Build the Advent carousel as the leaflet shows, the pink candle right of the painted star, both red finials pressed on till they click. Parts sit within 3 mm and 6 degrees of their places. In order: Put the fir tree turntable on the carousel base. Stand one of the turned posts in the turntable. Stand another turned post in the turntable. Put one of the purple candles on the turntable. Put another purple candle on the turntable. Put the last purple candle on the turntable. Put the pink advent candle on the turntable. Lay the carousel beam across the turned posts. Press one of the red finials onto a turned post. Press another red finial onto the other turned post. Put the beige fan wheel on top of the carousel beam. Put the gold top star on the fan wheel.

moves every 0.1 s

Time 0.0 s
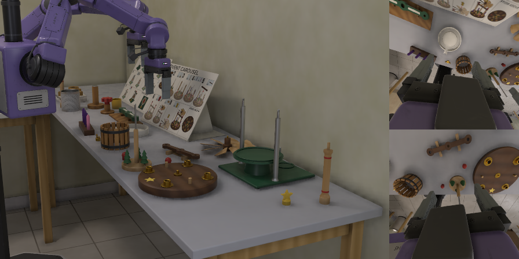C515 R461589695500600500561500420094e385500706 L434575786500600500561500420094e350518791

hold
R500497500 L500497500
R500490500e500491500 L500490500e500491500
R500481500e500482500 L500481500e500482500
R500473500e499475500 L499473500e500475500
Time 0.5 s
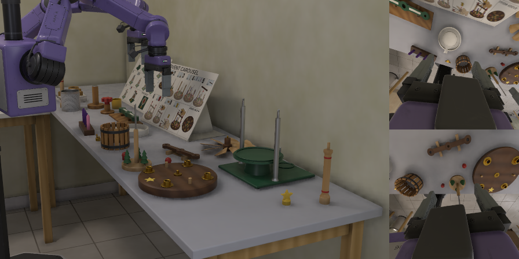C515 R461586695500600500561500420094e385497706 L434572786500600500561500420094e350515791

R499471500e498474499 L499471500e500474499
R499471500e498474499 L499471500e500475499
R500475500e500475500 L500475500e500475500
R500481500e503476501 L500481500e500476501
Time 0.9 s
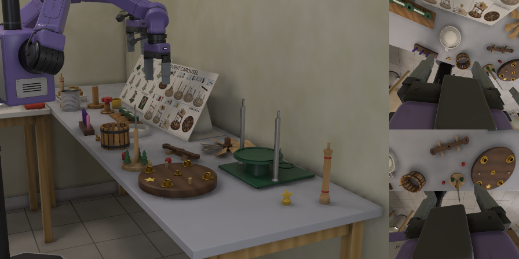C515 R461576695500600500561500420094e384488706 L433561786500600500561500420094e350506791

Re503484501 Le500484501
L500497500
hold
hold
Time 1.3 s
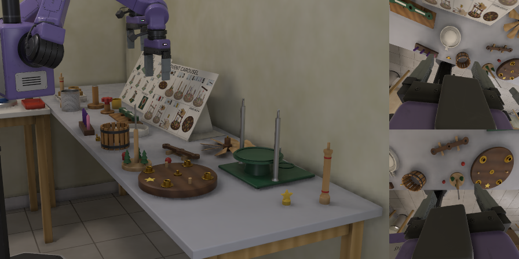C515 R461573695500600500561500420094e385484706 L434559786500600500561500420094e350502791

hold
R499500499500500500460
R493503495499500501460
R486506489498500503460
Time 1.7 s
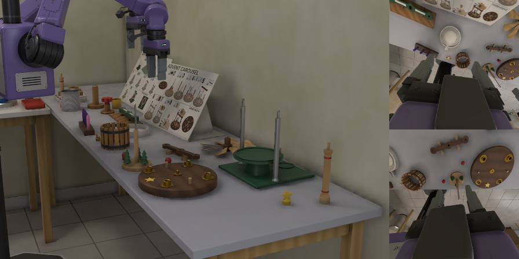C515 R460574694499600499561500420054e385484706 L434559786500600500561500420094e350502791

R476511480496500505480
R468515473495500507500
R465520470494500508500e497501505
R467522473494500508500e501503507
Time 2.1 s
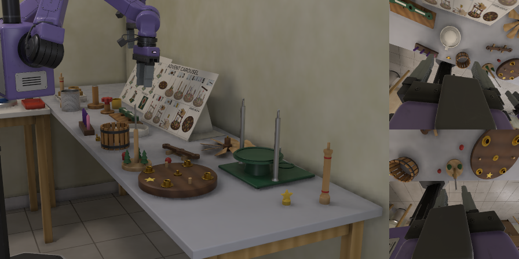C515 R449580685491599493561500420034e383483706 L433559786500600500561500420094e350502791

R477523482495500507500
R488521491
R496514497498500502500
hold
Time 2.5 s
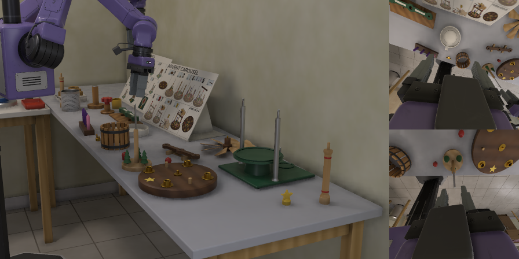C515 R444587681486598490561500420034e386485708 L434559786500600500561500420094e350502791

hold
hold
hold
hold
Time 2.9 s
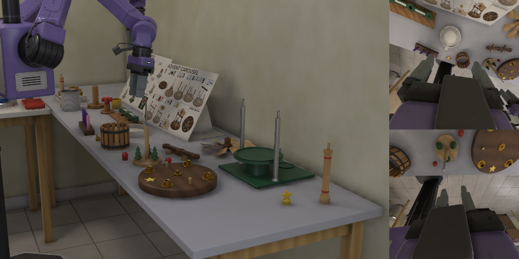C515 R444587681486598489561500420034e386485708 L433559786500600500561500420094e350502791

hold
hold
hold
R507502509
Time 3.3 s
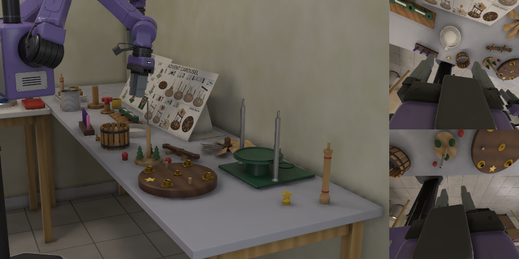C515 R444587682486598489561500420034e386485708 L434559786500600500561500420094e350502791

R514506519 L500500500
R519517527
R519527528
R511534519e526509499
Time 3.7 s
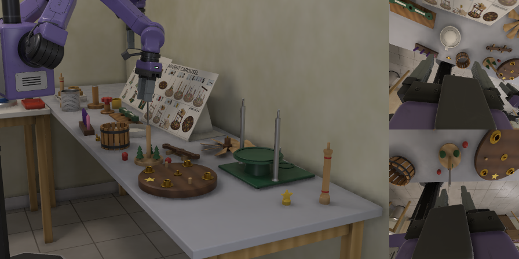C515 R451593691486598489561500420034e392488711 L434559786500600500561500420094e350502791

R503535507
R497530499
R496523497
R497512499
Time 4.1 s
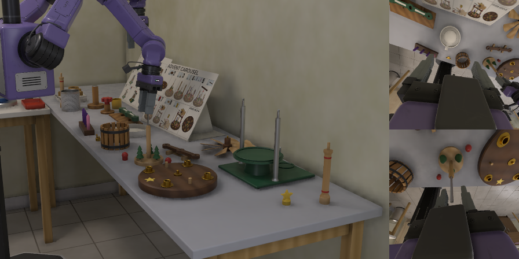C515 R450604691486598489561500420034e399490710 L434559786500600500561500420094e350502791

R499505500
hold
hold
hold
R499500500500500500466
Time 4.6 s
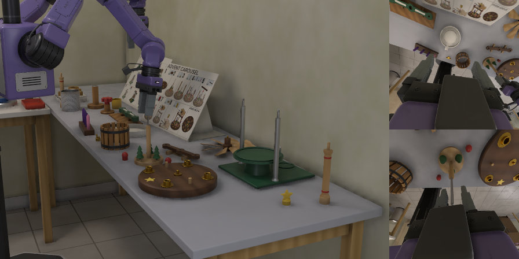C515 R450604691486598489561500420034e400491710 L434559786500600500561500420094e350502791

hold
hold
hold
R500497500
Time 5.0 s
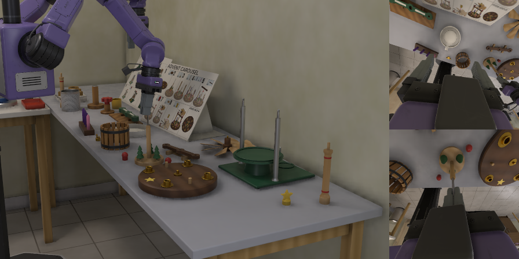C515 R450605691486598489561500420006e400491710 L434559786500600500561500420094e350502791

R500488500
R502477497
R509468484
R517465469
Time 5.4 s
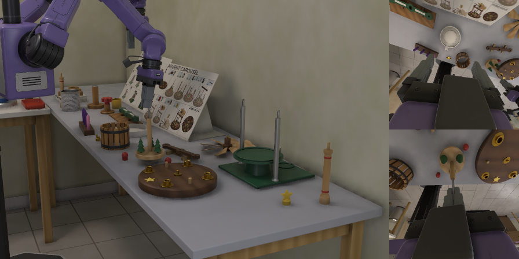C515 R452596688486598489561500420005e397488708 L434559786500600500561500420094e350502791

R524469456e509494479
R527474450e516498477
R529479448500501500500e520500476
R529480448e522502473
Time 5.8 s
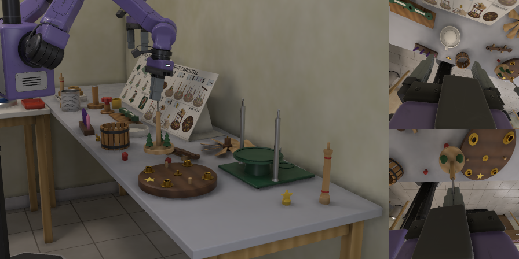C515 R462587670485598490560501420005e402487699 L434559786500600500561500420094e350502791

R529481447e523504472
R529482446e523506470
R530485445e525508469
R529490447e526511468
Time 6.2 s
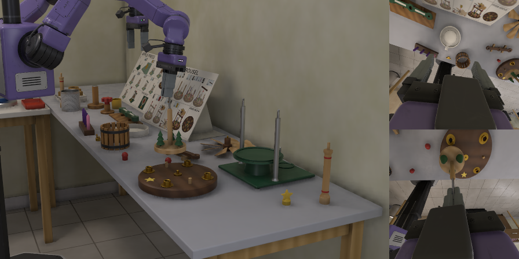C515 R473581651485598490560501420005e411489688 L434559786500600500561500420094e350502791

R525504454e526515472
R520518465
R512526480
R505525492
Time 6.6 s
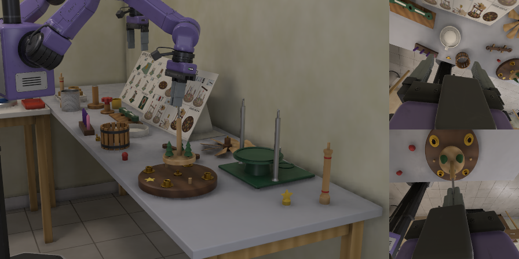C515 R479585639485598490560501420005e420495679 L434559786500600500561500420094e350502791

R501517500
hold
R499501501
hold
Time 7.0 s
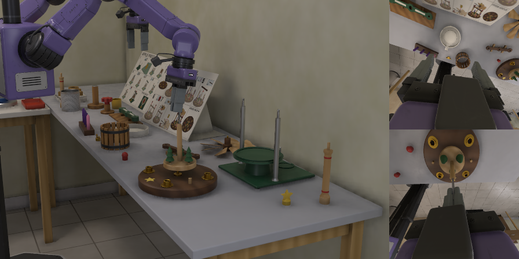C515 R479590639486598490560500420005e421496679 L434559786500600500561500420094e350502791

hold
hold
hold
R497504499
R495508498499500501500
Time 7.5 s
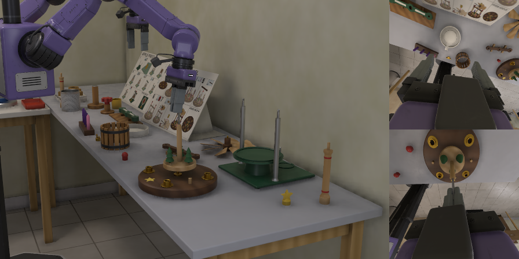C515 R479591639486598490560500420005e421496679 L434559786500600500561500420094e350502791

R496513498
R498514499
R500513500
R500511500
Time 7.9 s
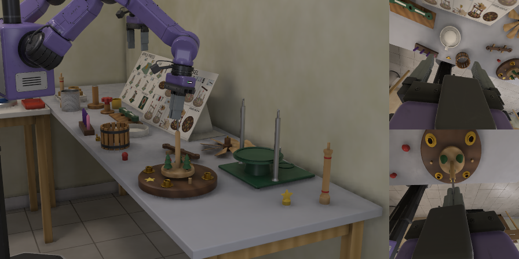C515 R478596638485598489560500420005e423498679 L434559786500600500561500420094e350502791

R499507500
hold
hold
hold
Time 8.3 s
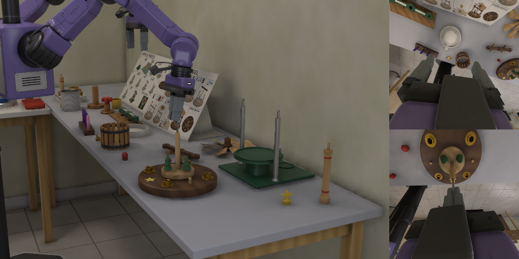C515 R478596638485598489560500420005e424498679 L433559786500600500561500420094e350502791

hold
R500503500500500500529 L501500500500500500460
L500500500500500500460
L500500500500500500467
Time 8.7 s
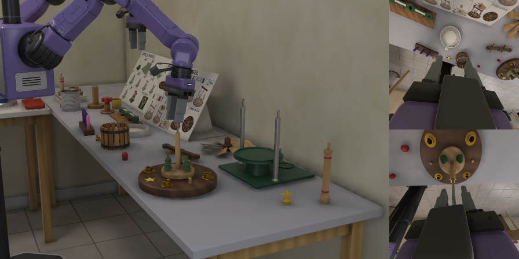C515 R478597638485598489560500420034e424499679 L434559786500600500561500420052e350502791

hold
R501493501 L495501505
R502483502 L488503514500501500500
R504468504 L477506526500502500500
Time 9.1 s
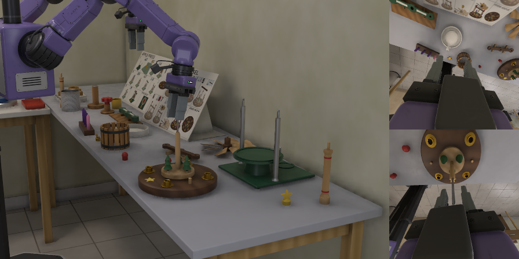C515 R479594638485598489560500420034e423498679 L431560789500600500560500420052e348501793

R505456505 L467509539500504500500
R508452514 L459511547500506500500
R511457528501501499500e488490513 L456512550500508500500e461488537
R515469545502500498500e490493518 L456512550500508500500e461493537
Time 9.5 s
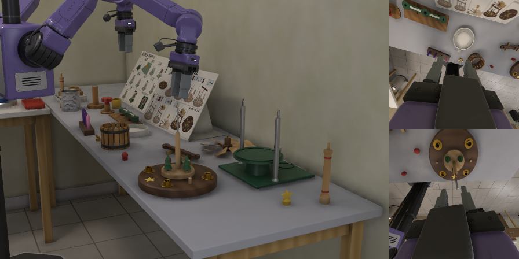C515 R482578645486598489560500420034e418493681 L417564805501600500554500416052e336495803

R518481556503500497500e493496522 L458512550500508501500e461497536
R519491563504500496500e496500522 L458512550500508501500e462500533
R520496564504500496500 L457512550500508501500e461503531
R520498565503500496500 L456513550500508501500e461506529
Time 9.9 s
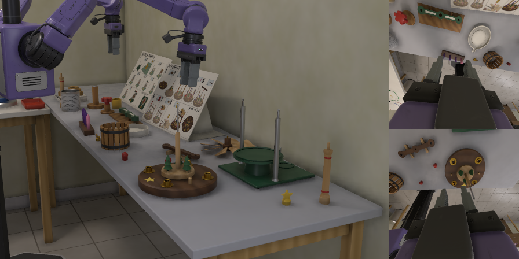C515 R489574667491599493560500420034e416493689 L401568823500600500545500411052e321494816

R519498564503500496500 L456512550500507501500e461508527
R519499565503500496500 L457513550500507501500e462511525
R520499565504500496500 L458512551501508500500e462513524
R520500565504500496500 L458512551501508500500e462516522
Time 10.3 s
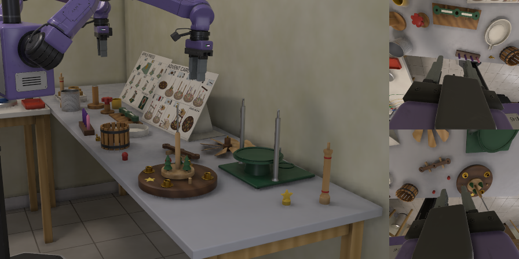C515 R496574691495600497560500420034e417496697 L386573841501600500536499407052e307498826

R520499564504500495500 L457512550501508501500e463518520
R517500557503500496500 L456512550500507501500
R514499546502500497500 L456513551500507501500
R509499530 L457513551500508501500
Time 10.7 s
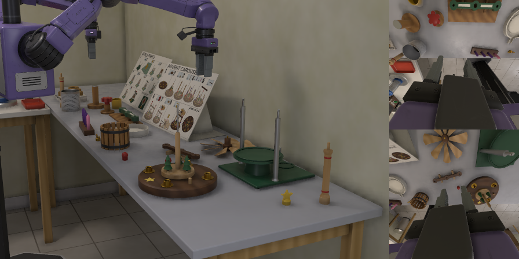C515 R501573711499600499560500420034e420501703 L370577859501600499527499404052e293505832

R505500514501500499500 L457512550501508501500e469524513
R502500504 L457511550501508500500
L456512550501507500500
L456512551501507501500
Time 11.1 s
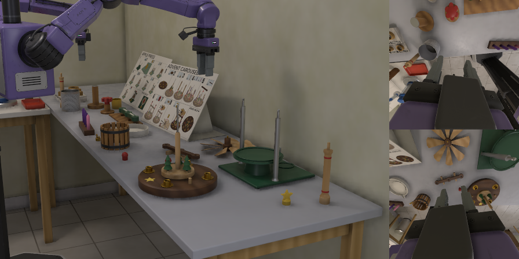C515 R502573713500600500560500420034e420502704 L354582876501600499517499401052e282514837

L456512552501507501500e482524507
L456512552501508501500e486524507
L456512552501508501500e489524507
L456512551501508501500
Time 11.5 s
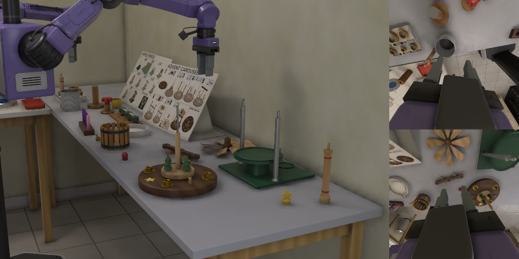C515 R502573713500600500560500420034e420502704 L339587895501600500506500400052e276523839

L456513551501507501500
L457514550501507500500
L457515550501506500500
L464517542501505501500
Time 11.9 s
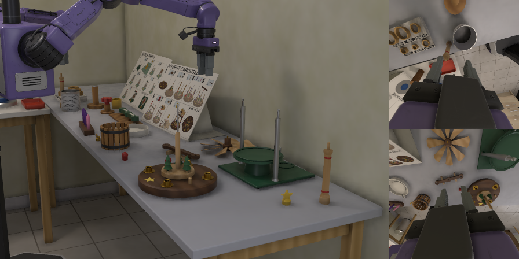C515 R502573713500600500560500420034e420502704 L323592912501600499497499400052e277528841

L476520529501503501500
L488518515
L496510506
hold
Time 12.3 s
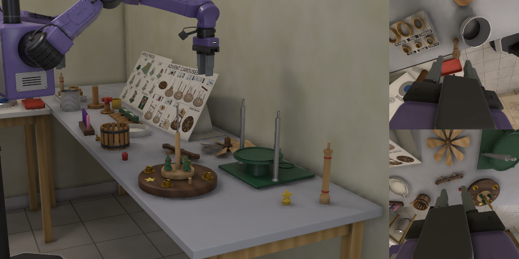C515 R502573713500600500560500420034e420502704 L318598918500600500495500400052e281531843

L500499500501500500500
hold
hold
hold
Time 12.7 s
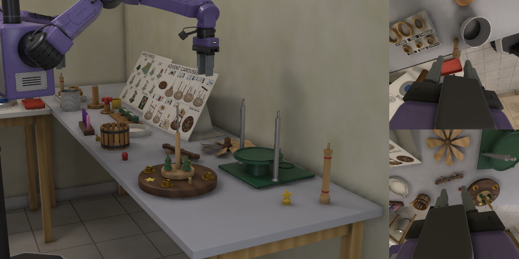C515 R502573713500600500560500420034e420502704 L318598918500600500495500400052e281531843

L501512497
L502524494
L501536494
L500538497
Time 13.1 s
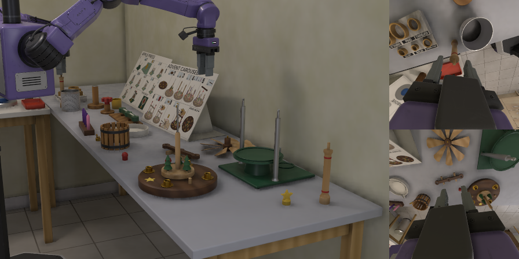C515 R502573713500600500560500420034e420502704 L319607916500600500495500400052e280533843

L499534500
L500525500
L500514500
hold
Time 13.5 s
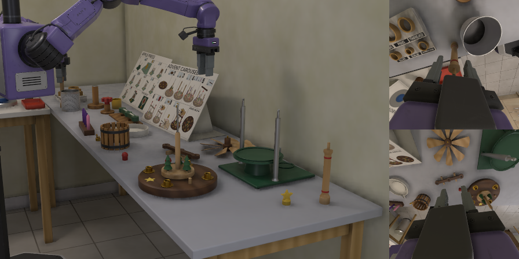C515 R502573713500600500560500420034e420502704 L319615916500600500495500400052e282536844

hold
hold
L500500500500500500460
L500500500500500500460
L500500500500500500460
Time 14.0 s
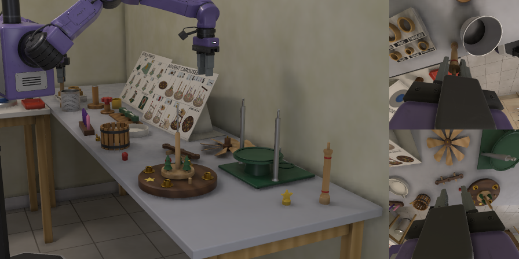C515 R502573713500600500560500420034e420502704 L319615916500600500495500400025e282536844

hold
L500493500
L500482500e495498499
L501466498
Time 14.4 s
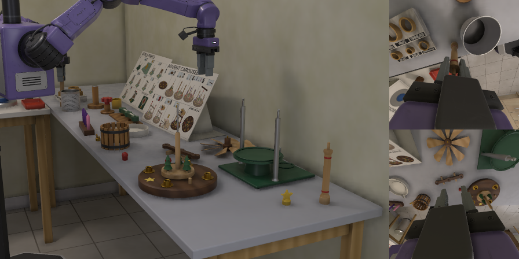C515 R502573713500600500560500420034e420502704 L319613916500600500495500400024e281535844

L502452495
L506442489
L510441481
L515446471
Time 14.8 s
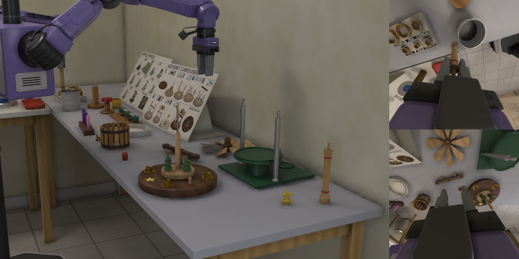C515 R502573713500600500560500420034e420502704 L321594913501600501495501400024e276530842

L520455461e481488490
L524467453e481495492
L527478447e481502493
L528488444e484511497
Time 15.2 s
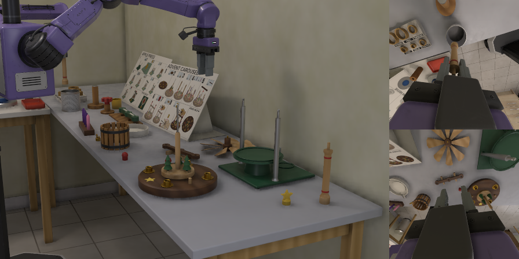C515 R502573713500600500560500420034e420502704 L329581898500600501495501400024e269527838

L530495442e488517500
L530500442e493519502
L530503442e498515503
L530503442e502508503
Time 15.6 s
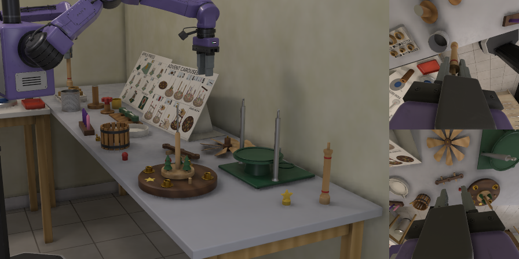C515 R502573713500600500560500420034e420502704 L340580877500600501495501400024e266533838

L530503441e505498502
L530503441e510490502
L530504441
L530504441
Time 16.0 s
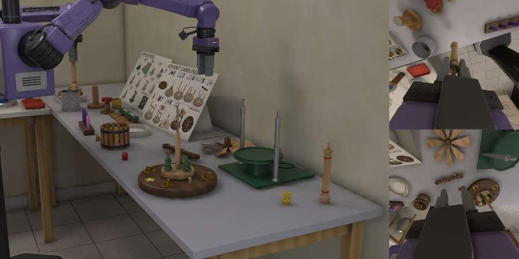C515 R502573713500600500560500420034e420502704 L351581857500600501495501400024e269531839

L530504441
L530503441
L530504441
L530504441e536473497
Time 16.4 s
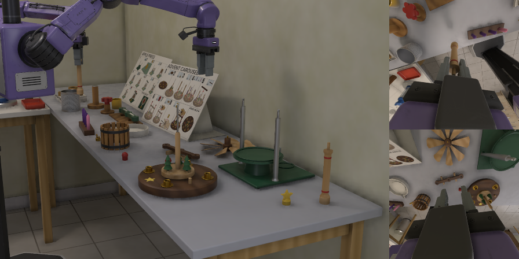C515 R502573713500600500560500420034e420502704 L362582836500600501495501400024e278520839

L530504441
L527503448
L521503458
L514502472
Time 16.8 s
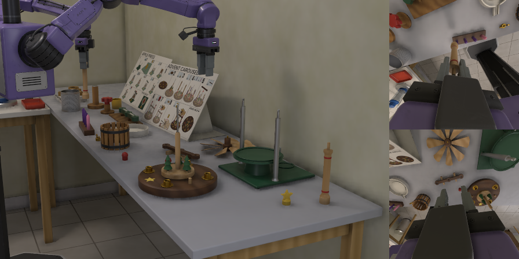C515 R502573713500600500560500420034e420502704 L372583818500600501495501400024e292511836

hold
L502501495
hold
hold
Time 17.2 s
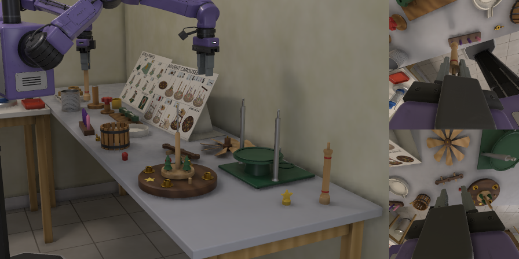C515 R502573713500600500560500420034e420502704 L373584814500600500495500400024e295510836

hold
L500499499 B497500500
B488500500
B476500500
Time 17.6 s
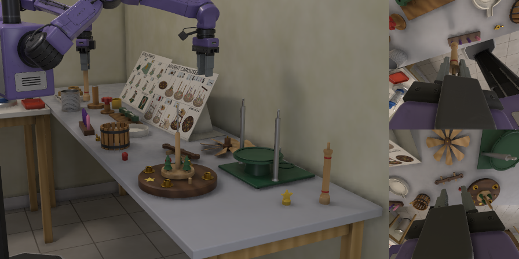C515 R501574712500600500560500420034e419502703 L373584813500600500495500400024e293509835

B463500500
B452500500
B443500500
B438500501
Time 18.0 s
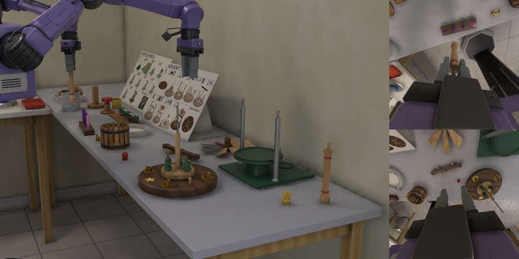C515 R486573701500600500560500420034e404502692 L357584801500600500495500400024e278509823

B435500501
B435500501
B437500500
B443500500
